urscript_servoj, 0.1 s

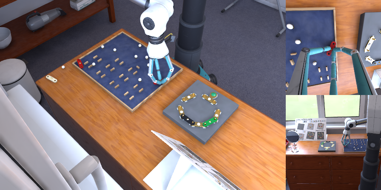R joints -18 51 -15 118 38 -73 44, 354 -380 25, 14 5 -99, 97 -22 12, 6, tips 0 -18 198, 4 3 199, -4 3 199. Torso joints 547. Base. Camera 998 -736 837, -58 24 -78, 42 91 -3
servoj([-0.3188, 0.8891, -0.2622, 2.0659, 0.6582, -1.2809, 0.7728])
rq_move(246)
set_thumb([0.000, -0.018, 0.198])
set_index([0.004, 0.003, 0.199])
set_middle([-0.004, 0.003, 0.199])
set_torso([0.547])
set_base([0.000, 0.000, 0.0000])

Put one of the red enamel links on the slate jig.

servoj([-0.3187, 0.8871, -0.2640, 2.0626, 0.6561, -1.2781, 0.7724])
rq_move(244)
set_thumb([0.000, -0.008, 0.195])
set_index([-0.011, -0.006, 0.192])
set_middle([0.010, -0.006, 0.193])
set_base([0.000, 0.000, -0.0001])
